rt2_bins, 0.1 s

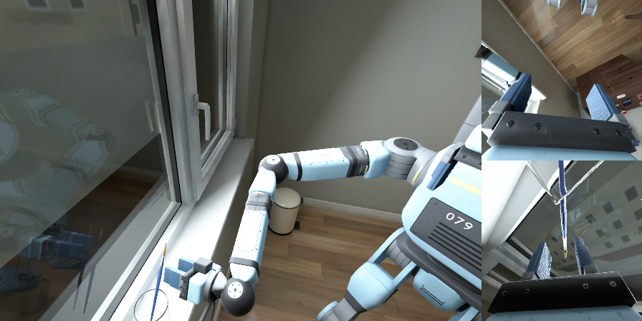R 795 -391 147, 54 -83 -14, 76 41 50, 42. L 430 -56 492, 0 0 -100, 0 100 0, 94. Camera 855 -43 702, -47 -69 -55, -84 54 5

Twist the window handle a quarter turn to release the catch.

0 113 121 136 122 131 133 142 128 128 128 128 128 128 0
